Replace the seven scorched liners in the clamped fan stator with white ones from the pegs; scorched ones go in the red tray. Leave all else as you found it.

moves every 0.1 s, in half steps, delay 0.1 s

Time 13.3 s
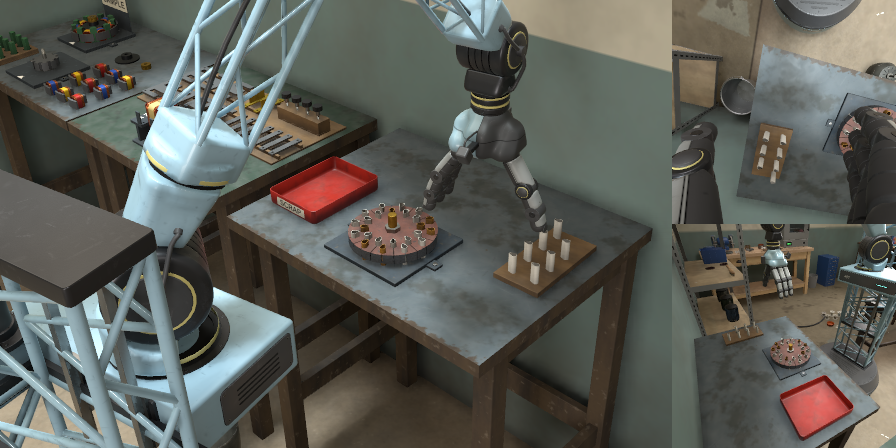C534 R545693551500600500419500559152t500408676i530590678m500590678r470590678e488548485

hold
Ri500503499r500503499
Ri500513494r500513494
Ri500520490r500520490
Ri500528483r500528483
Ri500521485r500521485
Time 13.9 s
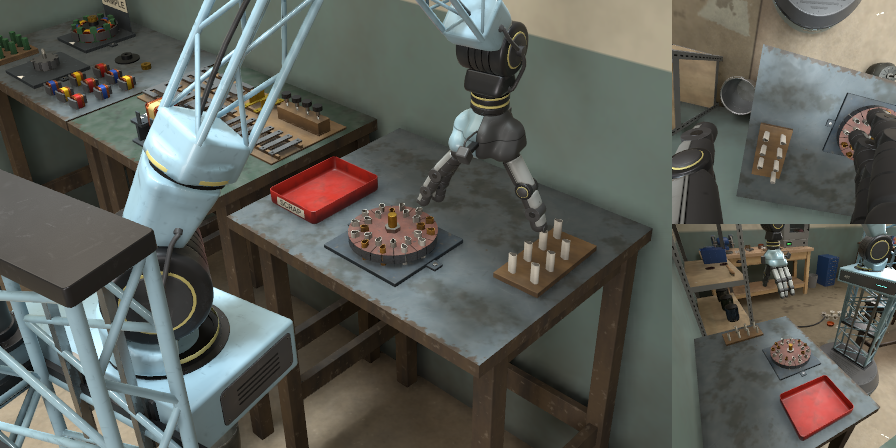C534 R545693551500600500419500558152t500408676i530606671m500590678r470606671e488548485

Ri500511491r500511491
Ri500505496r500505496
hold
Ri500507494r500507494
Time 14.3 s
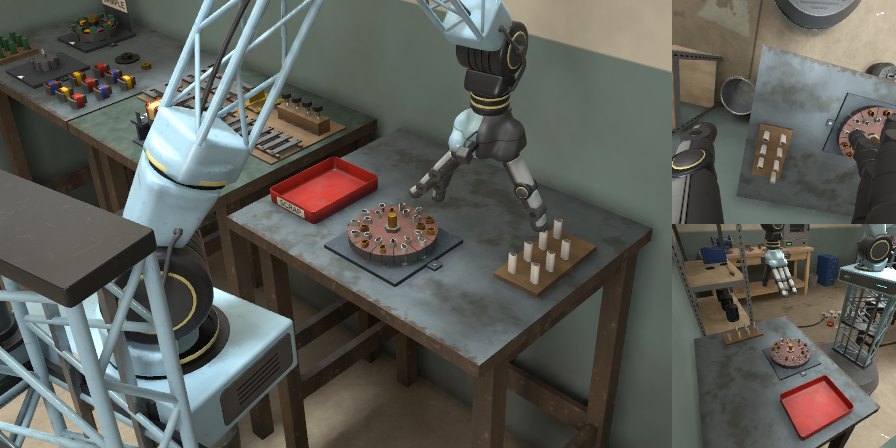C534 R545693551500600500419500558152t500407676i530619662m500590678r470619662e488548485

R496500507500508500500t500504500m500497500
R492500521500518500500t500507500m500493500
R485500537500532500500t500510500m500490500
R478500552500546500500t500510499m500490499
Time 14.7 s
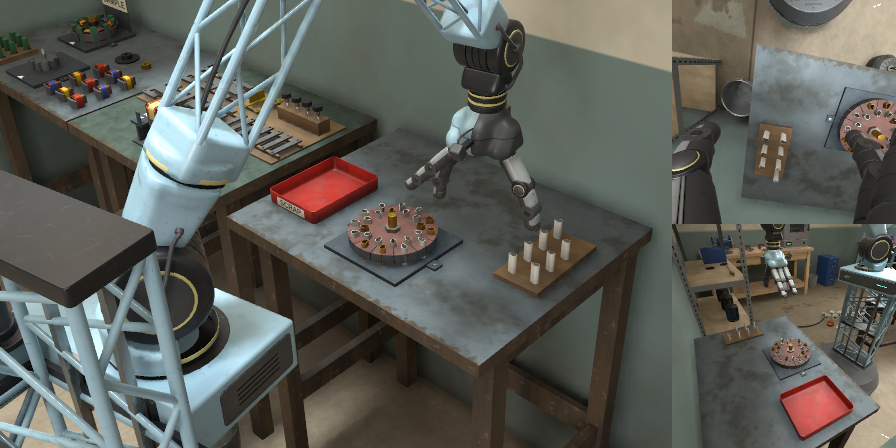C534 R544693554500600500425500566148t500413676i530624657m500585679r470624657e488548486

R473500563500556500500t500510499m500490499
R472500565500558500500t500508500m500490500
R472500565500556500500t500507500m500490500
R473502563500556500500t500506500m500489500
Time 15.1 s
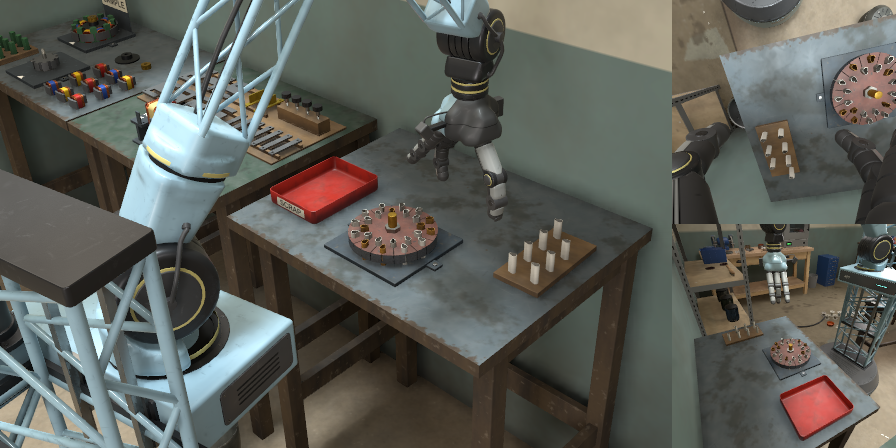C534 R538694567499600500458500591124t500424676i530625657m500571678r470625657e486549496

R473514563500558500500t500507500m500489500
R473534563501558498500t500507500m500489500
R472546565501556498500t500508499m500489500
R471550564502556501500t500508500m500488500
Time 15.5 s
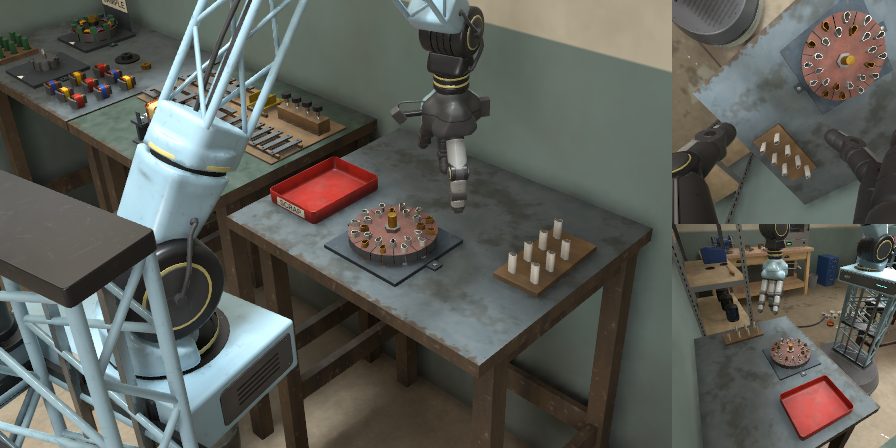C534 R533699581500600499500501600103t500431676i530625657m500558678r470625657e483552508

R473544563502556501500t500509500m500488497
R474536561500556500500t500509500m500488492
R477526556501548498500t500509500m500489488
R481518542501536498500t500509500m500490486
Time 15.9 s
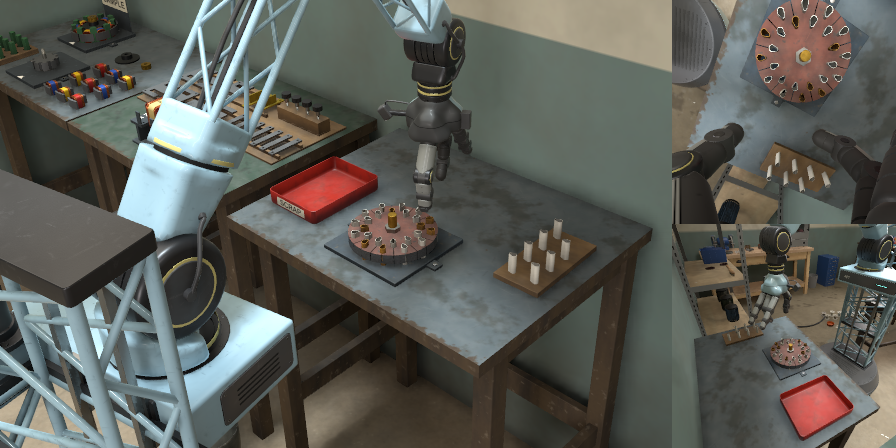C534 R527707594499600499541501591078t500441676i530625657m500542673r470625657e482558522

R491506522502522499500t500509500m500490490
R496502507t500510495m500490494
Rt500511490m500490498
Rt500511485m500490499
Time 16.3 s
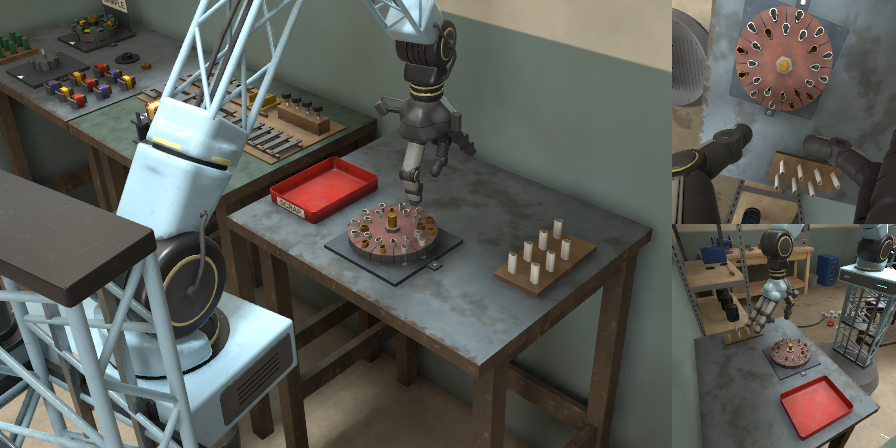C534 R525709599500600500553500585054t500452674i530625657m500529660r470625657e480560528

Rt500510486m500490500
Rt500510490m500495500
Rt500508496m500496500
Rt500507499
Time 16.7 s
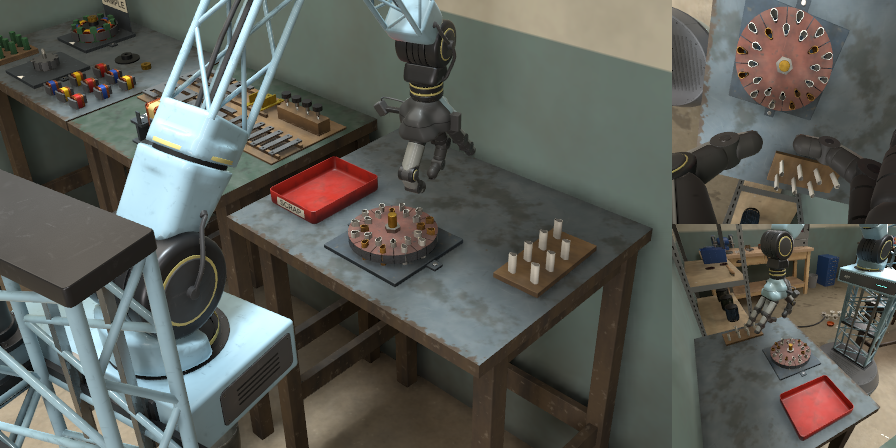C534 R525709599500600500553500585030t500466658i530625657m500520660r470625657e480560527

Rt500506501
Rt500506501
Rt500506500
Rt500505500
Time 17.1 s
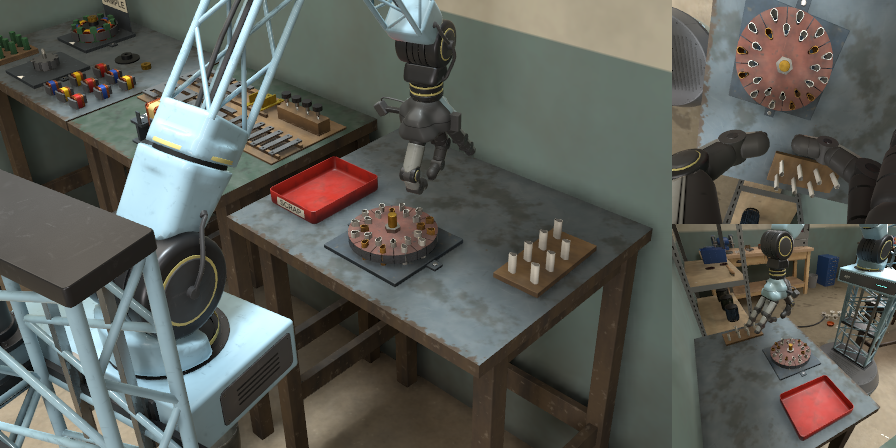C534 R525709599500600500553500585021t500473658i530625657m500518660r470625657e480560527

Rt500505500
Rt500501500
R503504505t500504497i500498501m500491496r500498501
R508514515499502502500t500502499i500500499m500499500r500500499
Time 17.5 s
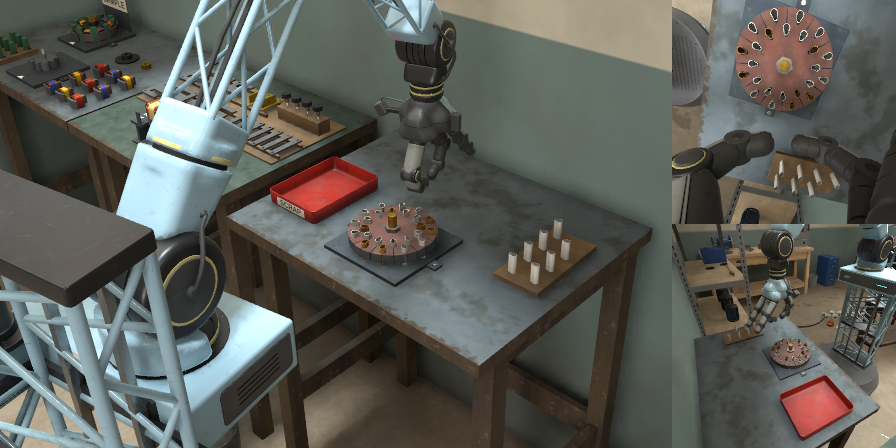C534 R525709599500600500553500585017t500477658i530625657m500518660r470625657e480560527

R512532522499504502500t500504498i500499500m500495498r500499500
R514554523500504500500t500501501i500502498m500504502r500502498
R508568515
R504574507500502500500
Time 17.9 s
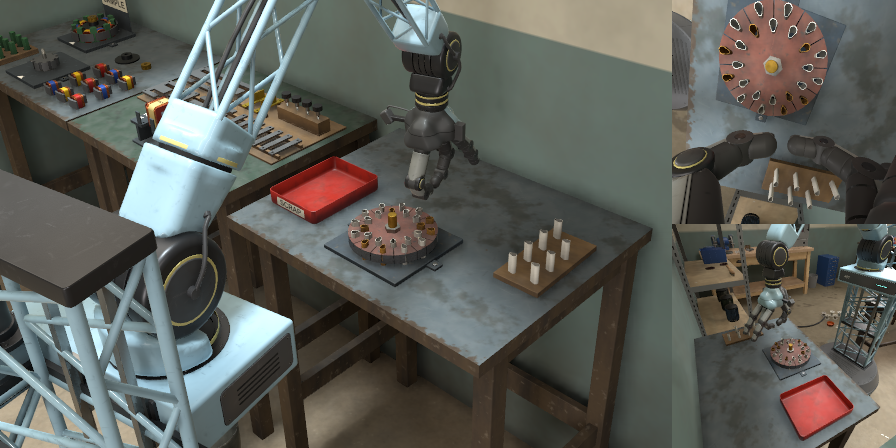C534 R528718603499600500555501584011t500480657i530624657m500515659r470624657e483566532

R501570502
R500562500
R499552498
R499542498
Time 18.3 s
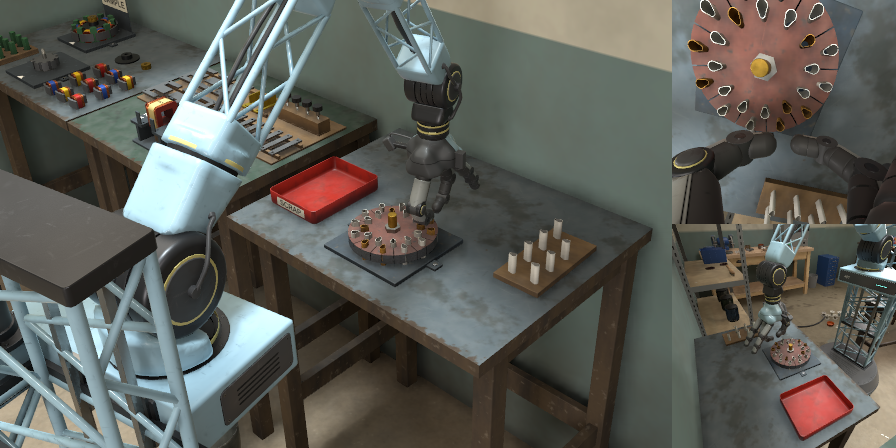C534 R528732604499600499555501583014t500480658i530624657m500517660r470624657e488574539

R500530500
R500518500
R500508500
hold
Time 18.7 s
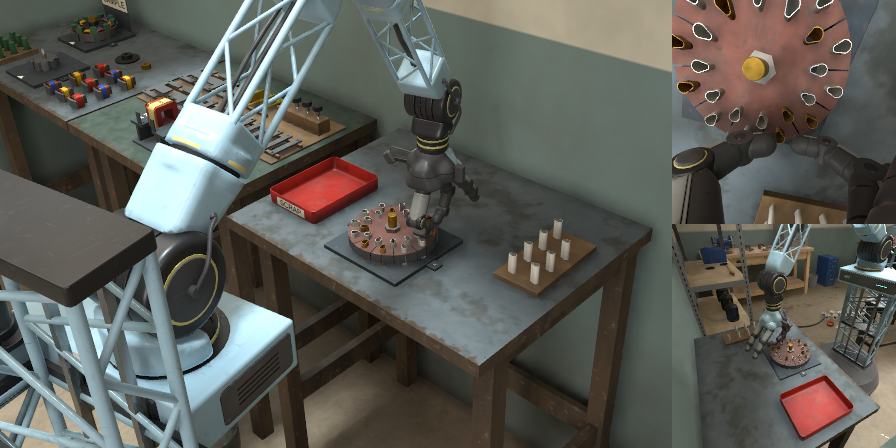C534 R528738604499600500555501583014t500480658i530624657m500517660r470624657e489578542

hold
R500502500501500498500t500502500m500499500
R500504500t500505500m500495500
Rt500505500
Rt500500501m500495500
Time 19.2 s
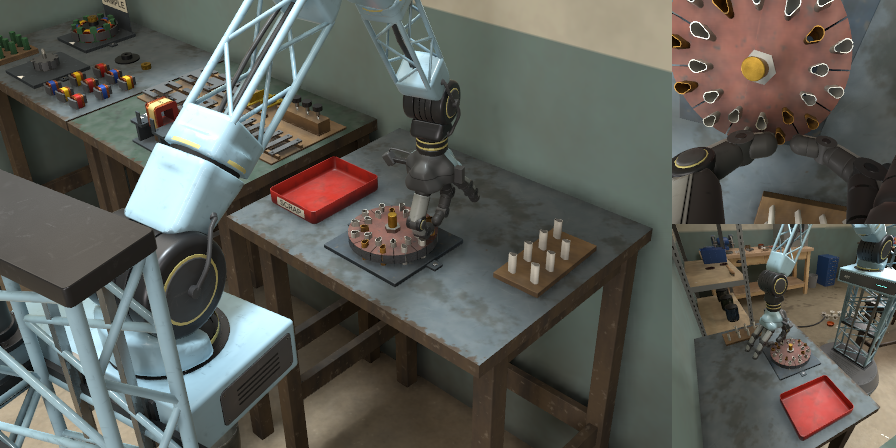C534 R528739603500600500555500583011t500481658i530624657m500516660r470624657e489579542

R502500501t500499500m500495500
Rm500495500
Rm500495500
Rt500504498i500499502m500497498r500499502
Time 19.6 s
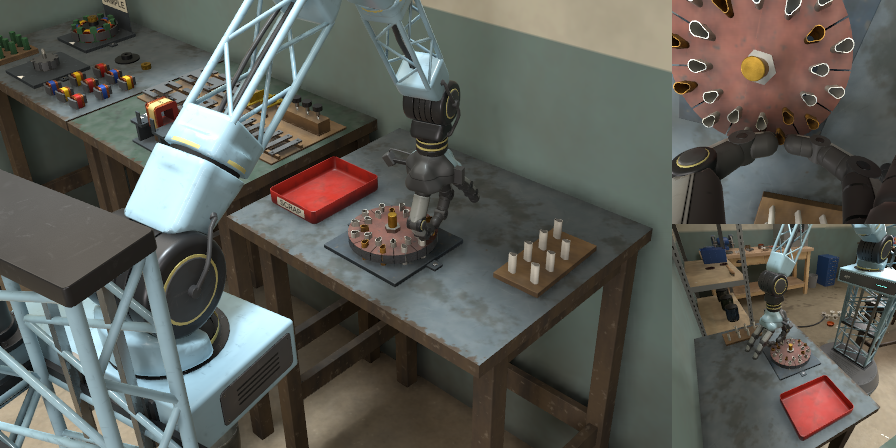C534 R528739603500600500555500583005t500481658i530624657m500510660r470624657e489579542

Ri500498502m500497497r500498502
Rt500507498i500495504m500495497r500495504
Ri500494505m500494496r500494505
R500500500t500507497i500495505m500493496r500495505
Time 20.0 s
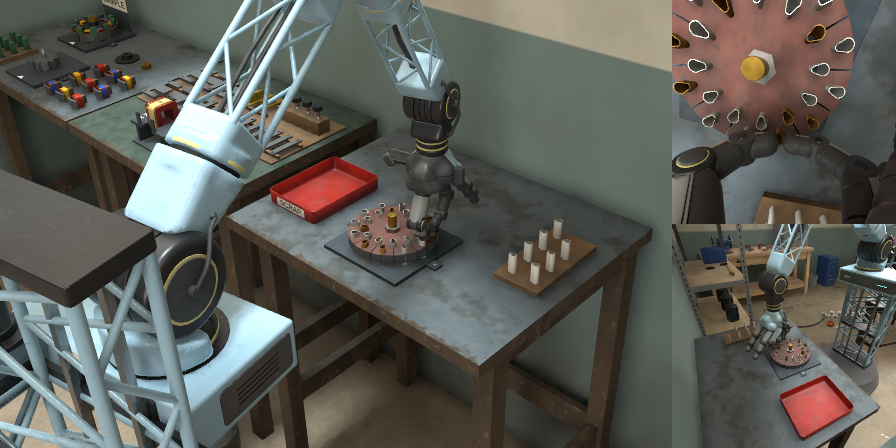C534 R528739603500600500555500583004t500482658i530622659m500509660r470622659e489579543

Ri500496504m500491495r500496504
Ri500496503r500496503
Rt500507496i500499500m500490494r500499500
hold
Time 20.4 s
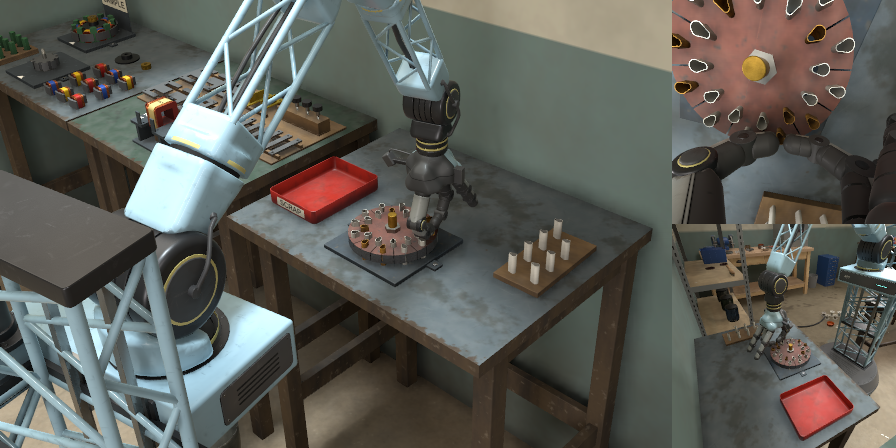C534 R528739603500600500555500583004t500483658i530617664m500510660r470617664e489579542

Rt500508496i500498501m500488493r500498501
hold
Rt500509495i500497503m500487492r500497503
hold
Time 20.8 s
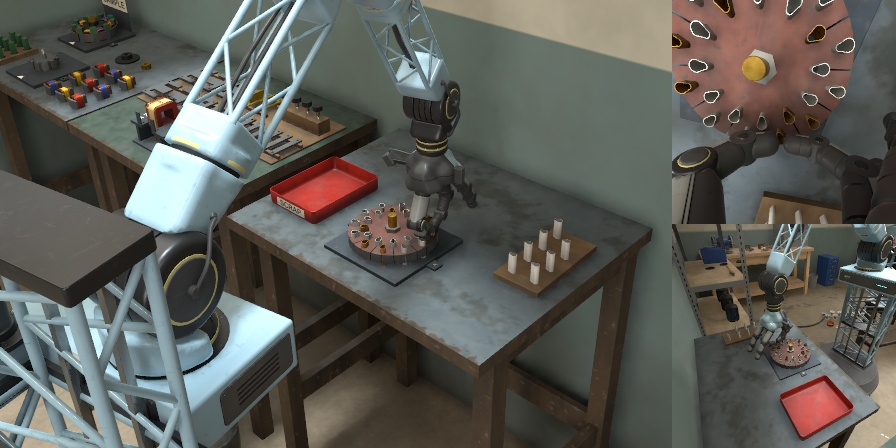C534 R528739603500600500555500583004t500483658i530614665m500509660r470614665e489579542

Rt500510495i500498502m500485491r500498502
Rt500511494i500499500m500485490r500499500
hold
Ri500500499m500483489r500500499
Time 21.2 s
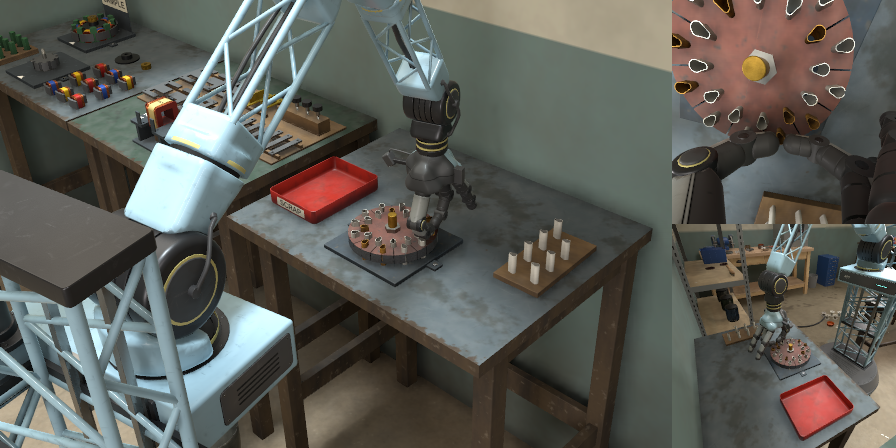C534 R528739603500600500555500583003t500483659i530612667m500509660r470612667e489579542

Rt500512493i500498502r500498502
hold
Rt500513493i500496502m500481488r500497502
Rt500513492i500499500m500481487r500499500
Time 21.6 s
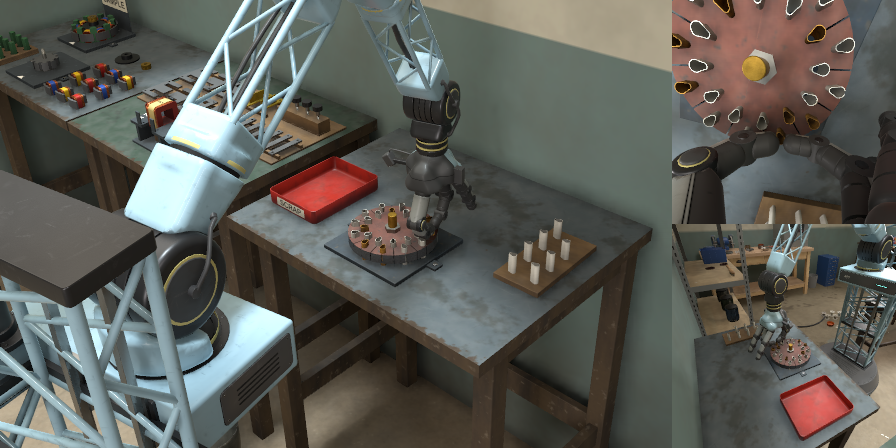C534 R528739603500600500555500583003t500483659i530611668m500509660r470611668e489579542

Rt500514492i500499500m500480487
Ri500499501m500479486r500498501
hold
Rt500515491i500497502m500478485r500497502
hold
Rt500516490i500498501m500477483r500498501
hold
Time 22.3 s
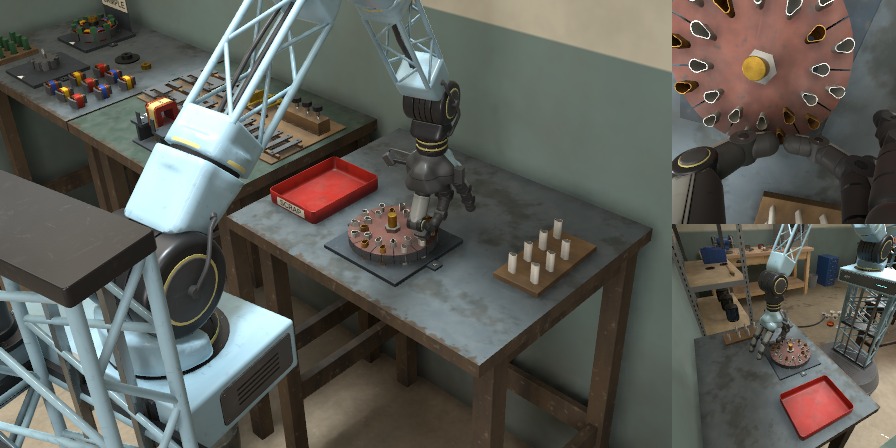C534 R528739603500600500555500583003t500483659i530606670m500509661r470606670e489579542

Rt500517489i500498501m500476482r500498501
hold
Rt500518489i500498501m500475481r500498501
hold
Rt500518488i500498501m500473480r500498502
hold
Rt500519487i500498501m500472478r500497501
hold
Rt500520487i500498501m500471477r500498501
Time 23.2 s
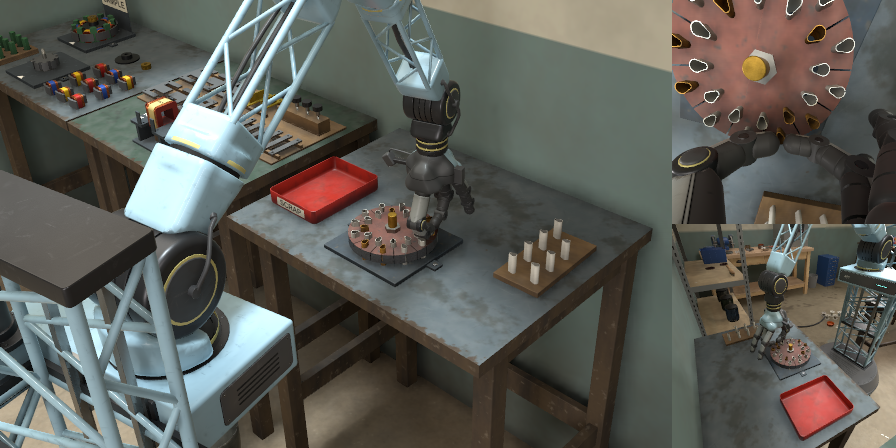C534 R528739603500600500555500583003t500483659i530603672m500509661r470602673e489579542

R500500500
R500498500t500521486i500498501m500470476r500499501
R499496502
R499494502t500521485i500497502m500469474r500498501
R499490502
R500488500t500522484m500468472r500497501
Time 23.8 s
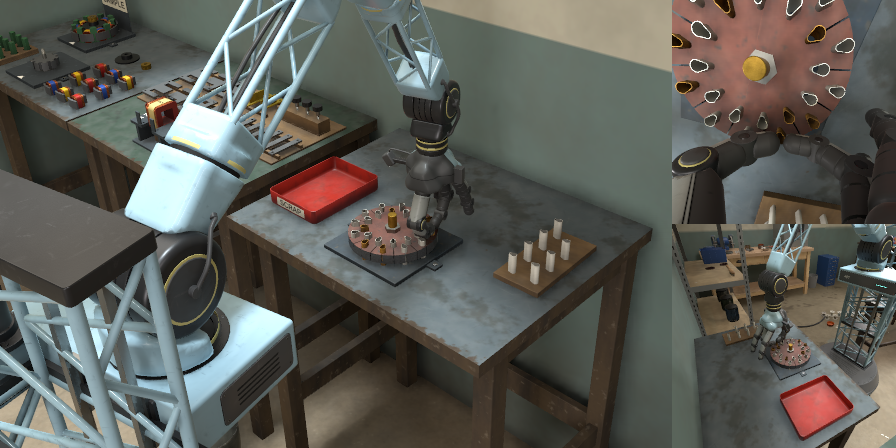C534 R528739603500600500555500583003t500483659i530600674m500509661r470600674e489579542

R500486500
R502484501t500523483i500498501m500467471r500498501
R502482501
R500482500t500524482i500497501m500466469r500498501
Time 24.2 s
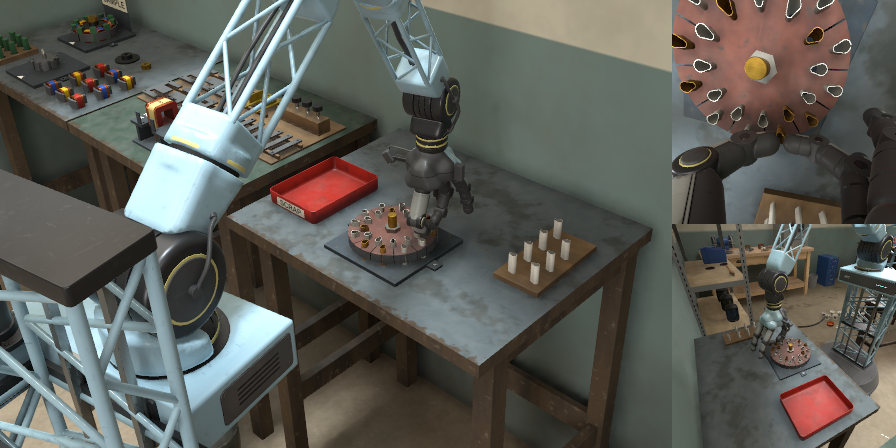C534 R528737603500600500555500583003t500483659i530598675m500509661r470597675e488578542

R500484500
R500480500
R500480500
R500482500
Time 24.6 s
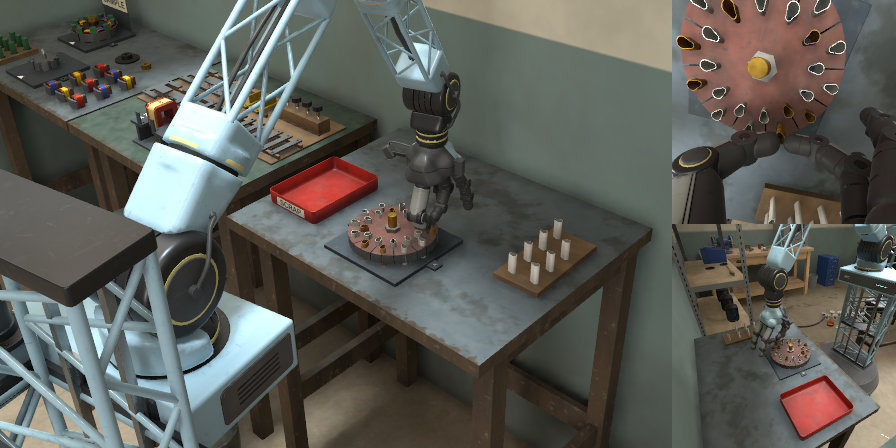C534 R528734603500600500555500583003t500483659i530595676m500510661r470596676e488576541

R500484500
R500484500
R500480500
R500478500
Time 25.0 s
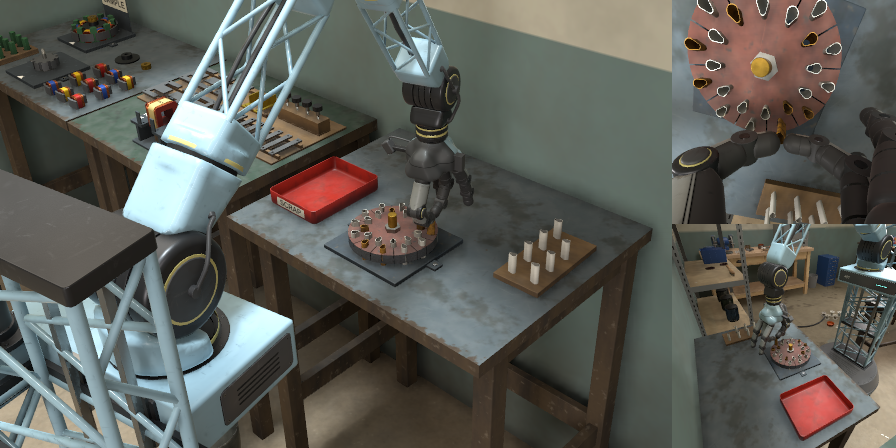C534 R528731603500600500555500583003t500483659i530595676m500510661r470596676e487575540

R498476499
R498472501
R489474516500506500500
R478486533500514500500
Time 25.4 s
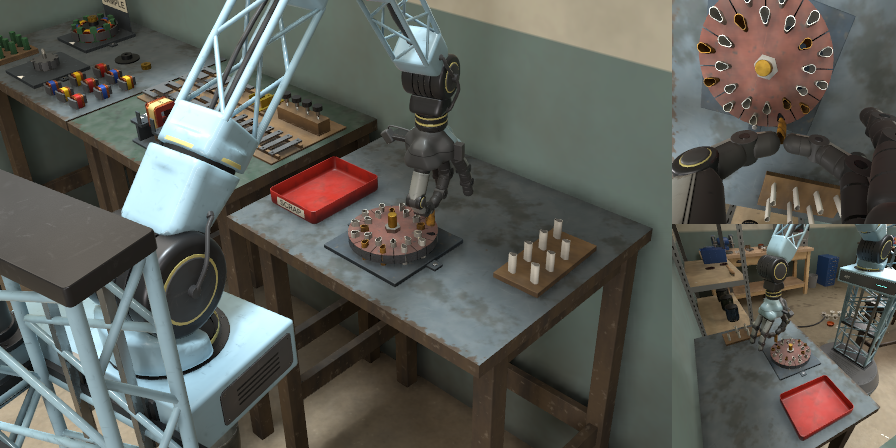C534 R528725604500600500556500583003t500483659i530595676m500510661r470596676e485571538

R459498561500526500500
R443502585500536500500
R434500602500542500500
R430500609500546500500
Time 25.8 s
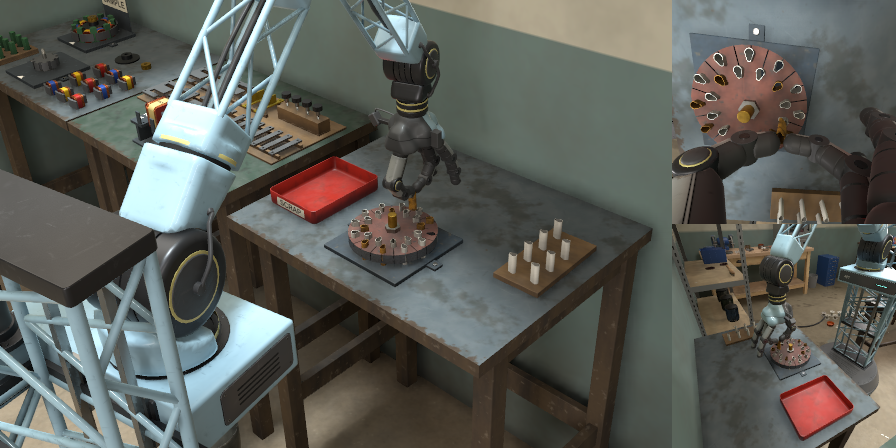C534 R518725619500600500572500569003t500483659i530595676m500510661r470596676e478574545

R430500611500546500500
R428500610500546500500
R428500610500546500500
R431500607502546501500
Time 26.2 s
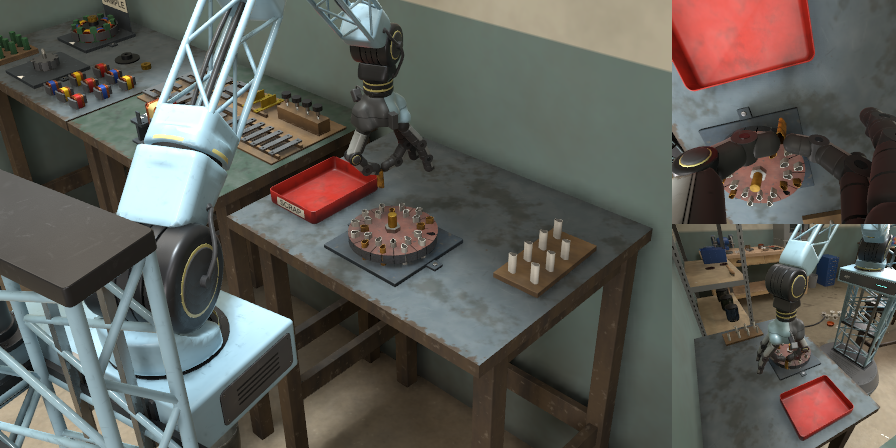C534 R503725643500600499592501540003t500483659i530595676m500510661r470596676e466582559

R442506591502538499500
R456514570502530499500
R472534544502518501500
R488552519500508500500
